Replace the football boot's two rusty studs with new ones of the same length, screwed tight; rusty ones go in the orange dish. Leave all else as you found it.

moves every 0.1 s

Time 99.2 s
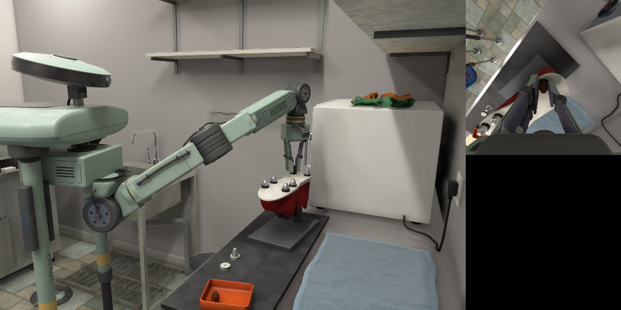C512 R554568541500600500596500527017e487540490

R501500500500449500500
R501500500500445500500
R501500500500444500500
R501500500500444500500
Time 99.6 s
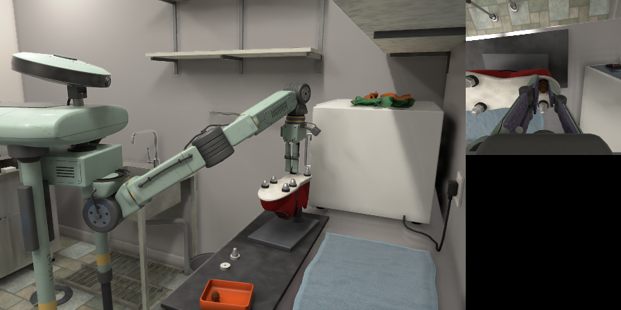C512 R554568541499600500544500590017e489542490

R501500500500443499500
R501500500500444499500
R501500500500445500500
R501500500500444500500
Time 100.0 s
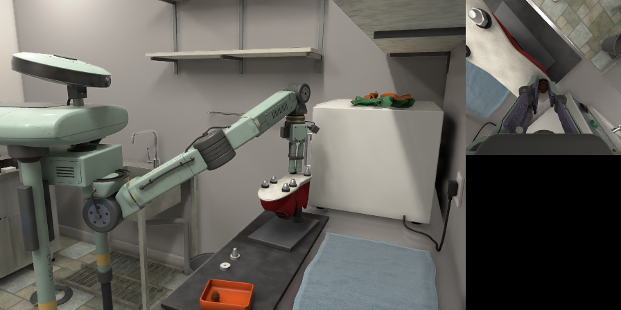C512 R554568541500600500465500594017e490544490

R501500500500444500500
R501500500500445500500
R501500500500444500500
R501500500501444500500
